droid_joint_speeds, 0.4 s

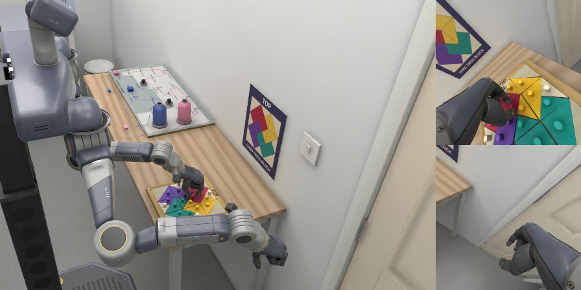R joints 87 69 -79 71 80 -58 -23, 476 -559 143, 0 0 -100, 100 0 0, 18, tips 15 24 125, 15 70 126, 7 43 74, -10 40 66, -22 39 60. L joints -73 26 35 79 -34 -68 32, 448 -116 31, 0 0 -100, -99 14 0, 1, tips 15 -35 124, 16 -59 124, 6 -44 66, -10 -41 59, -21 -40 54. Torso joints 661. Base. Camera -54 -1153 1094, 40 71 -58, 89 -44 8

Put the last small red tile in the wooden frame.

[0.00, 0.00, 0.00, 0.00, 0.00, 0.00, 0.00, 0.82, 0.000, 0.000, 0.000, 0.000, 0.000, 0.000, 0.000, 0.000, 0.000, 0.000, 0.000, 0.000, 0.000, 0.000, 0.000, 0.00, 0.00, 0.00, 0.00, 0.00, 0.00, 0.00, 0.95, -0.002, 0.019, 0.004, -0.001, -0.016, 0.003, 0.000, 0.000, 0.000, 0.000, 0.000, 0.000, 0.000, 0.000, 0.000, 0.000, 0.000, 0.000, 0.000]
